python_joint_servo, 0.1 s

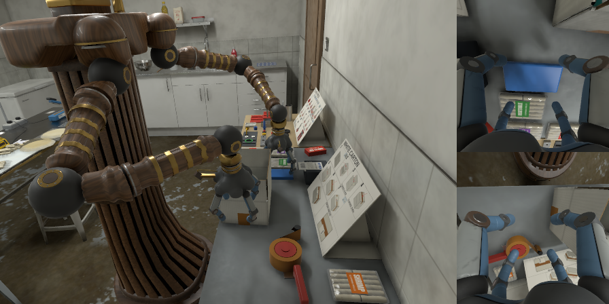R joints 86 69 -101 127 78 -84 -2, 484 -325 961, 0 26 -97, 70 69 18, 104, tips 0 -62 179, 62 0 179, 0 62 179, -62 0 179. L joints 47 78 -117 103 71 -67 113, 610 211 822, 0 0 -100, -65 -76 0, 143, tips 0 81 179, 82 0 179, 0 -81 179, -82 0 179. Torso joints 412. Base. Camera 629 -1102 1544, -18 88 -43, 98 17 -7
right.servo_j([1.493, 1.211, -1.769, 2.225, 1.356, -1.460, -0.042])
right.gripper.move(0.104)
right.move_thumb(0.000, -0.062, 0.179)
right.move_index(0.062, 0.000, 0.179)
right.move_middle(0.000, 0.062, 0.179)
right.move_ring(-0.062, 0.000, 0.179)
left.servo_j([0.812, 1.362, -2.045, 1.804, 1.233, -1.175, 1.977])
left.gripper.move(0.143)
left.move_thumb(0.000, 0.081, 0.179)
left.move_index(0.082, 0.000, 0.179)
left.move_middle(0.000, -0.081, 0.179)
left.move_ring(-0.082, 0.000, 0.179)
torso.move(0.412)
base.move(0.000, 0.000, 0.000)

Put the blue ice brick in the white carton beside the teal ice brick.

right.servo_j([1.494, 1.212, -1.768, 2.227, 1.358, -1.460, -0.042])
left.servo_j([0.796, 1.329, -2.075, 1.759, 1.208, -1.136, 1.930])
left.gripper.move(0.142)
left.move_index(0.081, 0.000, 0.179)
left.move_middle(0.000, -0.080, 0.179)
left.move_ring(-0.081, 0.000, 0.179)
